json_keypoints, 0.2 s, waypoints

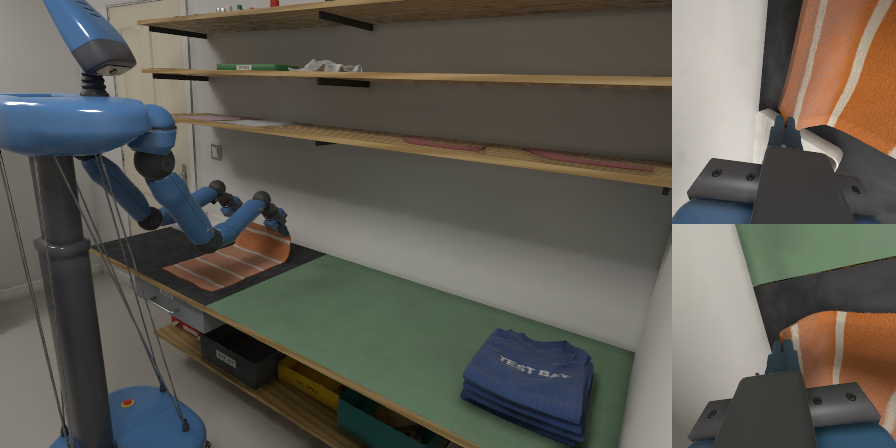R 718 -143 136, 62 -1 -78, -78 0 -62, 3. L 720 144 135, 62 0 -78, -78 1 -62, 3. Base. Camera -627 -1416 758, 77 57 -30, 60 -80 4
{"right": {"points": [643.5, -142.7, 229.7, 727.0, -143.3, 142.8, 709.2, -143.3, 128.7]}, "left": {"points": [645.3, 144.1, 229.5, 710.8, 144.0, 128.3, 728.7, 143.8, 142.4]}, "base": [0.0, 0.0, 0.000]}

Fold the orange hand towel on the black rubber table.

{"right": {"points": [627.0, -142.3, 231.4, 710.0, -143.3, 144.2, 694.4, -143.2, 131.7]}, "left": {"points": [628.7, 144.4, 231.2, 695.1, 144.5, 130.7, 712.2, 144.3, 144.3]}}
